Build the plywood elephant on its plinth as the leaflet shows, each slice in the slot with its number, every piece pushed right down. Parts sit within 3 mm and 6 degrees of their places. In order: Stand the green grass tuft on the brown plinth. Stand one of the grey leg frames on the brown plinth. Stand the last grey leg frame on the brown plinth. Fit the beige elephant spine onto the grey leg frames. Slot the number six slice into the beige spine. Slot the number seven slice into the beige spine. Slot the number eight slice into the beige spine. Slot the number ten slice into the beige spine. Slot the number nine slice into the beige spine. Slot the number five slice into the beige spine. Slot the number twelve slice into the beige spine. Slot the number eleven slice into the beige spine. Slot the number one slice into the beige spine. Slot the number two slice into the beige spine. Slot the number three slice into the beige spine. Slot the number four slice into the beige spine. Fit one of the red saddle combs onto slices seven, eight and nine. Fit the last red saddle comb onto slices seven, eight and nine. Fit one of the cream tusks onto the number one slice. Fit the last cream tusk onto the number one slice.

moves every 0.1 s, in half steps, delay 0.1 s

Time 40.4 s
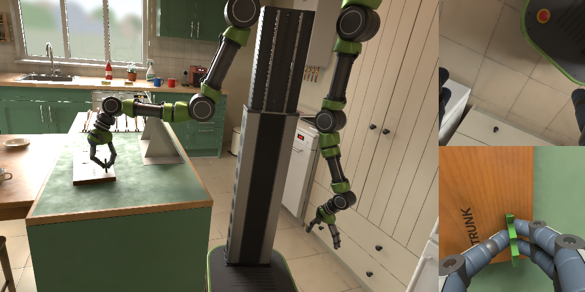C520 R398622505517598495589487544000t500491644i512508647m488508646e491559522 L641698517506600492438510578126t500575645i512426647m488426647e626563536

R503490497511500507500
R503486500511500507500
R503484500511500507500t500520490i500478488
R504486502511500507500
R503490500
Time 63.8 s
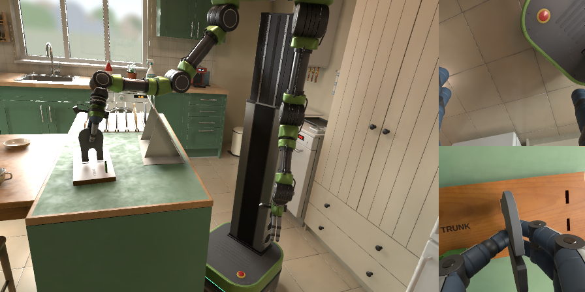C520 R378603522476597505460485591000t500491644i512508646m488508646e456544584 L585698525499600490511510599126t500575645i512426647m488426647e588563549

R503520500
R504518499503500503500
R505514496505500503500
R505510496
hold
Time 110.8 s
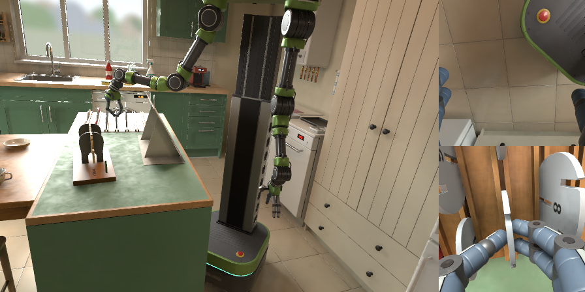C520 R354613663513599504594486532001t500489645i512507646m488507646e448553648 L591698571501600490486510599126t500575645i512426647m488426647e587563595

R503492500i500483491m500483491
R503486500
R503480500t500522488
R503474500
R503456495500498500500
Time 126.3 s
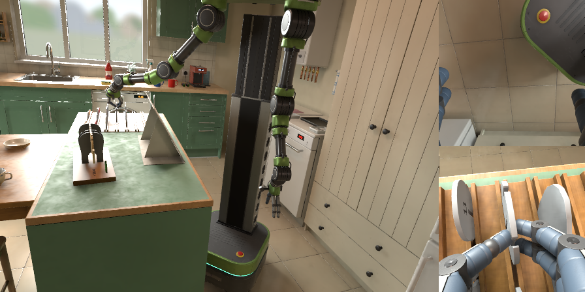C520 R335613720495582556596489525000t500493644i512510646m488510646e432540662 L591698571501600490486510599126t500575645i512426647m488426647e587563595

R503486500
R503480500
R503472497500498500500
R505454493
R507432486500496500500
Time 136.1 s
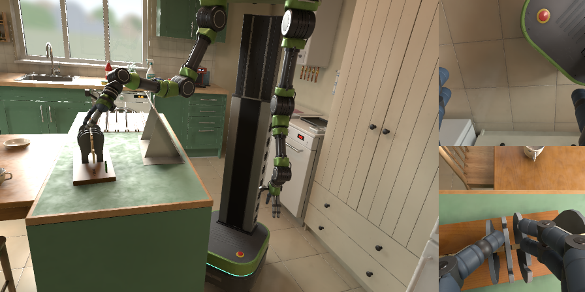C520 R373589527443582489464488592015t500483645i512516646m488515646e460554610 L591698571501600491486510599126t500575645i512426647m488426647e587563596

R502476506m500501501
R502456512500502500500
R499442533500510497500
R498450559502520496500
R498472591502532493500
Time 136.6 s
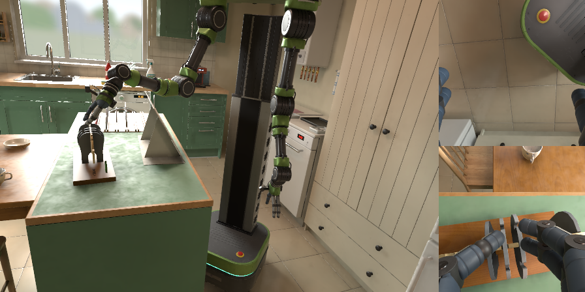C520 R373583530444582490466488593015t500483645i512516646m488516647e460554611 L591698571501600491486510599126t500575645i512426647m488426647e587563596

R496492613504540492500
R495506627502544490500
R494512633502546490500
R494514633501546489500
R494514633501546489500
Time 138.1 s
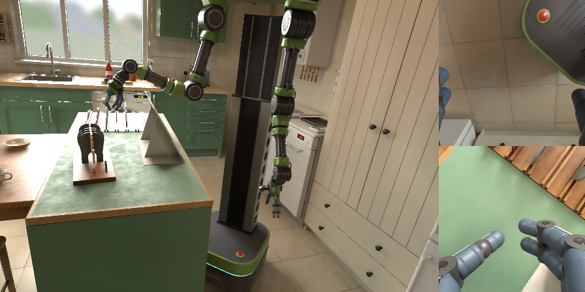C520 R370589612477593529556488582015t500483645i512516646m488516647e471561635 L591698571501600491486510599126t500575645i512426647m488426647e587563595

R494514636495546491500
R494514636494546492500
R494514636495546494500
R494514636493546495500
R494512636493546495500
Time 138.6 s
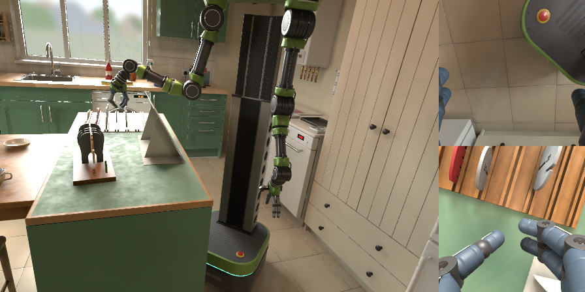C520 R368593641493595530579487560015t500483645i512516646m488516647e469561639 L591698571501600490486510599126t500575645i512426647m488426647e587563595

R494514636492546494500
R495520624493542495500
R496526608495536497500
R499534574496524498500
R500538544497514500500
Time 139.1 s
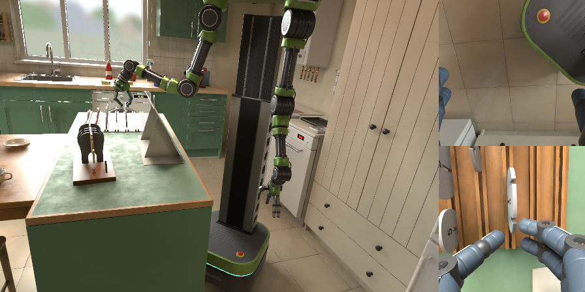C520 R367597667505597525593487534015t500483645i512516646m488516647e463559644 L591698571501600490486510599126t500575645i512426647m488426647e587563595

R501528520
hold
hold
hold
R503502497502502499500
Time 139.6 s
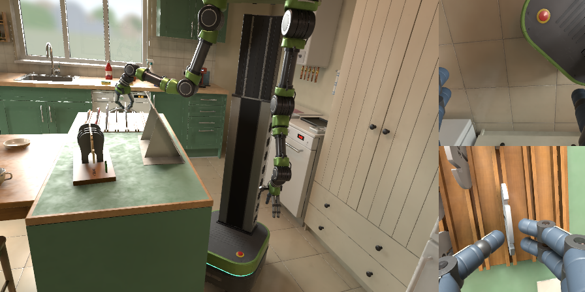C520 R367602671506597523594487530015t500483645i512516646m488516647e463559645 L591698571501600490486510599126t500575645i512426647m488426647e587563595

R505508496
R505522496
R503534497501500502500
R503540500
R503536500
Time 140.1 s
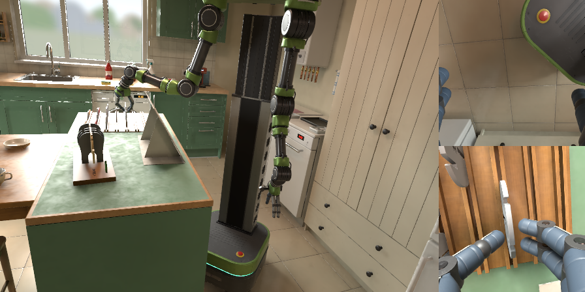C520 R367607670507597524595486529015t500483645i512516646m488516647e464560645 L591698571501600490486510599126t500575645i512426647m488426647e587563595

R503524500
hold
hold
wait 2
Rt500504501i500496501m500494500
hold
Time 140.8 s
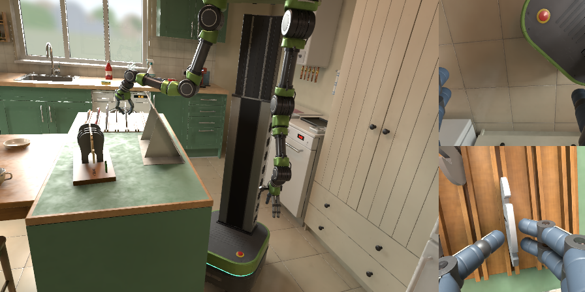C520 R367610670506597524595486529015t500483645i512516646m488516647e465560644 L591698571501600490486510599126t500575645i512426647m488426647e587563595

Rt500504500i500495500
Rt500506500i500494500m500494500
Rt500506500i500494500m500494500
Ri500494500m500494500
Rt500505498i500496498m500495498
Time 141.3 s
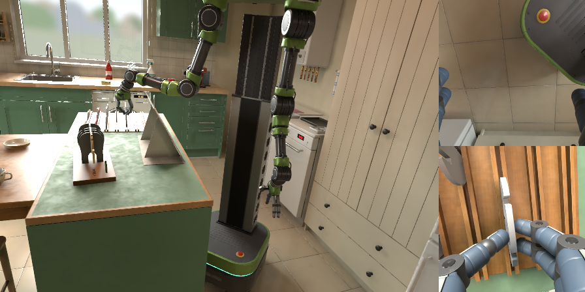C520 R367610670506597524595487529003t500489646i512509648m488509648e465560644 L591698571501600490486510599126t500575645i512426647m488426647e587563595

Rt500514492i500489494m500488494
Rt500523486i500483490m500482490
Rt500524485i500481490m500480489
R501496502t500524486i500481490
R503490500t500523487
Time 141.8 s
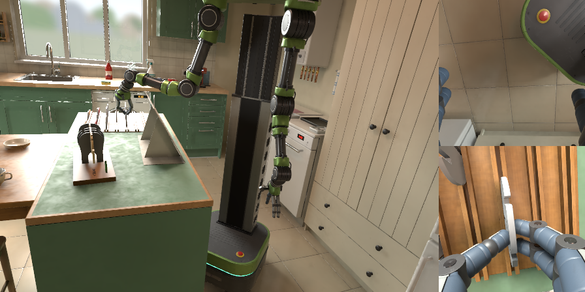C520 R367610670506597524595486529000t500491645i512508646m488508647e465560644 L591698571501600490486510599126t500575645i512426647m488426647e587563595

R501484502
R503478500
R502464496
R504444489500496500500
R503432466500488500500
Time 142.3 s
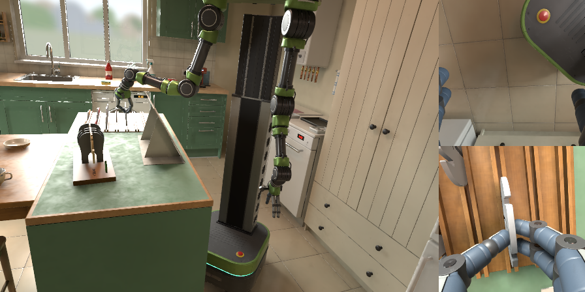C520 R367606670506597524595487529000t500491645i512508646m488508647e464560644 L591698571501600490486510599126t500575645i512426647m488426647e587563595

R506436435500476500500
R507446403500464500500
R510454382500456500500
R511458373500452500500
R512460368499452498500
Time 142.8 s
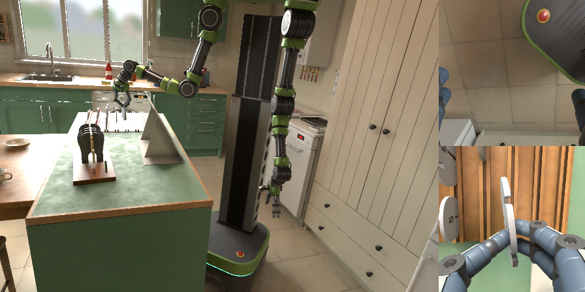C520 R368594653501597526586487549000t500491645i512508646m488508647e466560641 L591698571501600490486510599126t500575645i512426647m488426647e587563595

R510460369499452498500
R510458369499452498500
R510458369500450500500
R510458369498450501500
R510458369498450501500
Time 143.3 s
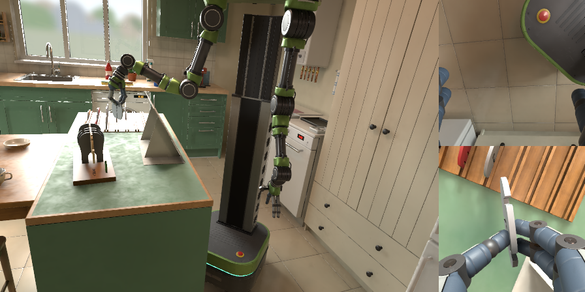C520 R369586625492597525563486576000t500491645i512508646m488508647e465560635 L591698571501600490486510599126t500575645i512426647m488426647e587563595

R510458372497452500500
R510458369499452498500
R511458370499452498500
R510458369500452500500
R510458372500450500500
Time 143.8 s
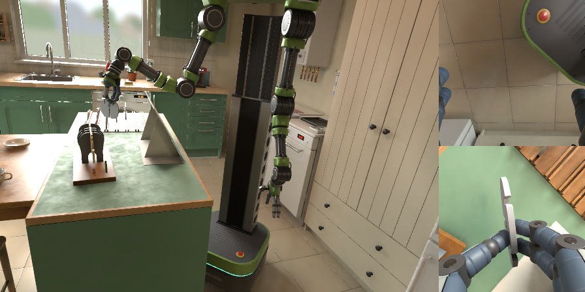C520 R371577597484597520533486593000t500491645i512508646m488508647e458557628 L591698571501600491486510599126t500575645i512426647m488426647e587563595

R511458370499450498500
R510456372497452500500
R511458370497452500500
R510458372498452501500
R510458372500452500500
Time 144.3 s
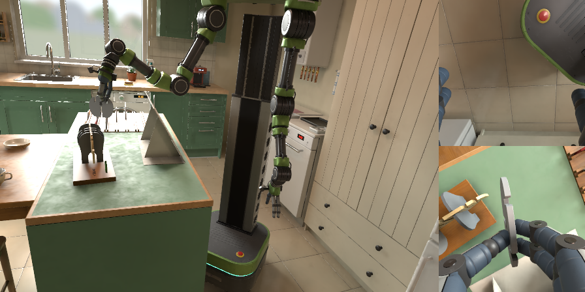C520 R372569569478597513498486599000t500491645i512508646m488508647e450551616 L591698571501600491486510599126t500575645i512426647m488426647e587563596

R510458372500452500500
R509470380500454500500t500522488i500480490m500479489
R509490396498460501500
R507514424497470500500
R505532454497482500500
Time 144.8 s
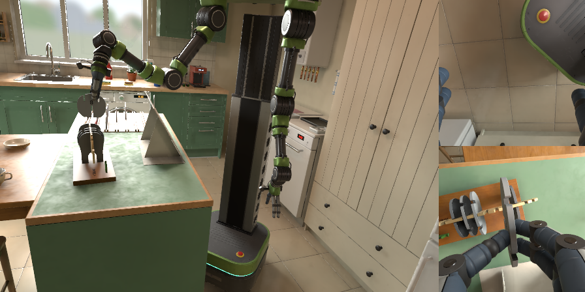C520 R373564543474596506466485593000t500491645i512508646m488508647e443543604 L591698571501600491486510599126t500575645i512426647m488426647e587563596

R504534476499490498500
R504524492
hold
R501500502498500501500
hold
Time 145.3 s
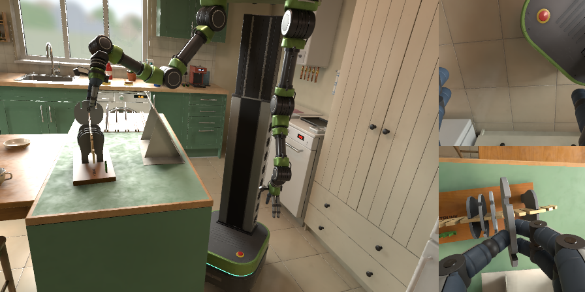C520 R373569538475597504460486590000t500491645i512508646m488508647e443543603 L591698571501600490486510599126t500575645i512426647m488426647e587563596

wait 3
R503498503
hold
hold
R503502503
R505506503503498500500
R505514503
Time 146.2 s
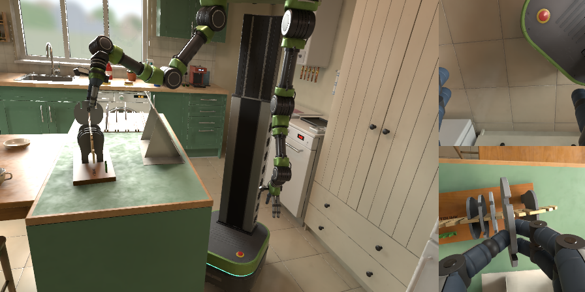C520 R373569538474597504460486591000t500491645i512508646m488508647e444543603 L591698571501600491486510599126t500575645i512426647m488426647e587563596

R504518502
hold
R501506502
hold
hold
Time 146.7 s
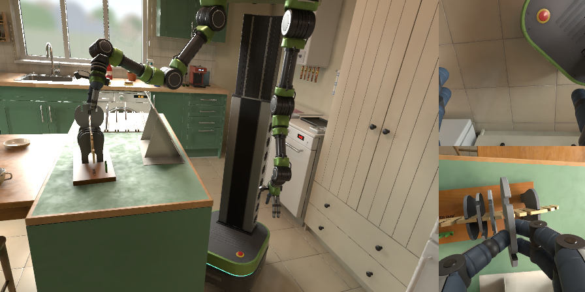C520 R374572539474597505459485590000t500491645i512508646m488508647e444544603 L591698571501600491486510599126t500575645i512426647m488426647e587563596

hold
R501512502
R503528500
R503546500
R503550500
R501548502
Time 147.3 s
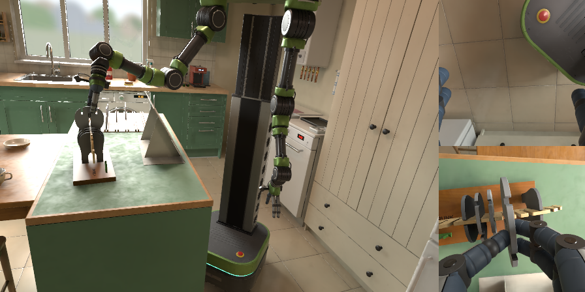C520 R374577538474597505459485590000t500491645i512508646m488508647e445545604 L591698571501600491486510599126t500575645i512426647m488426647e587563596

R501538502
R501532502
R503528500497500500500
R503530500
R503532503
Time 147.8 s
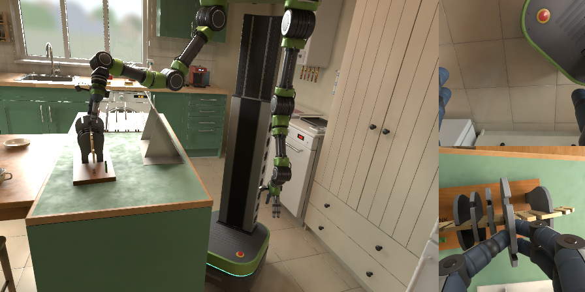C520 R374586538475597504459485590000t500491645i512508646m488508647e447546605 L591698571501600491486510599126t500575645i512426647m488426647e587563596

R501522502
hold
hold
hold
R503500500t500516492i500485493m500483492
Rt500506498i500495498m500494498
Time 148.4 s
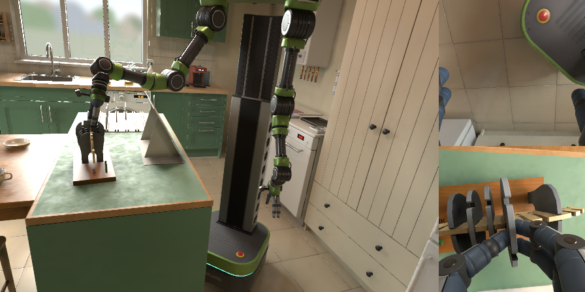C520 R373590538475597504459486590000t500491645i512508646m488508647e447546606 L591698571501600491486510599126t500575645i512426647m488426647e587563596

Rt500499500i500501500m500501500
Rt500498500i500502500m500502500
R503496503t500497500i500503500m500503500
R503492503t500497500i500504500m500504500
R503488503t500494500i500505500m500506500
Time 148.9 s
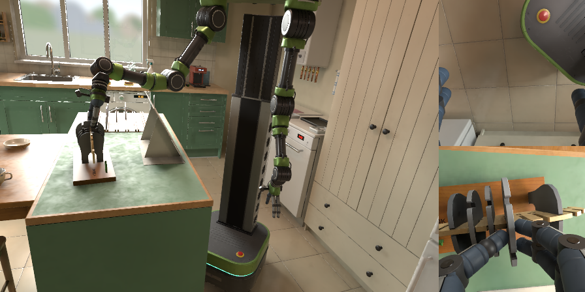C520 R374590538475597504459486590007t500487645i512512647m488511647e447546606 L591698571501600491486510599126t500575645i512426647m488426647e587563596

R501484502t500496500
R501482502
R501478502
R500474503i500501500
R497468505
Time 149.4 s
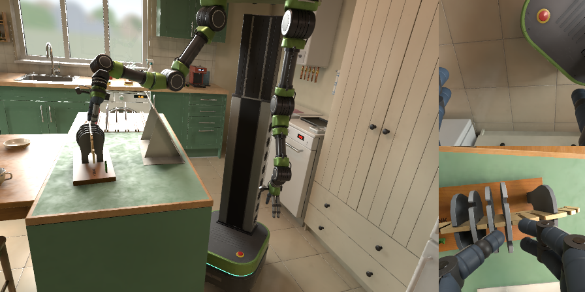C520 R373586538475597504459486590015t500483645i512516647m488516647e447546606 L591698571501600491486510599126t500575645i512426647m488426647e587563596

R491468508
R486472512
R483486514m500500499
R483500514
R489518512
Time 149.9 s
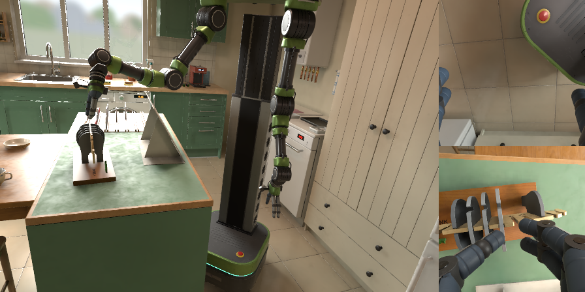C520 R370582541475597504459486590015t500483645i512516647m488516646e444545605 L591698571501600491486510599126t500575645i512426647m488426647e587563596

R495526507
R500532503
R503530500
R504526502
R504516502
